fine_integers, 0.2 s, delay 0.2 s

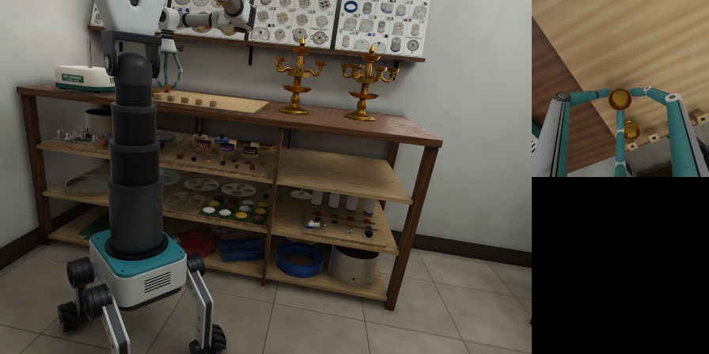R 522 -368 859, 0 0 -100, -95 33 0, 41, tips 0 -28 199, 23 13 199, -24 14 199. Base. Camera -970 379 1016, 68 -66 -33, -67 -74 10
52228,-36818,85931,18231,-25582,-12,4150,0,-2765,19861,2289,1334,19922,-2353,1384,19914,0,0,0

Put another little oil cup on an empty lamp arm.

52184,-36779,88835,18238,-25571,-28,2685,0,-1716,19621,970,540,19559,-1005,594,19545,6,14,-1
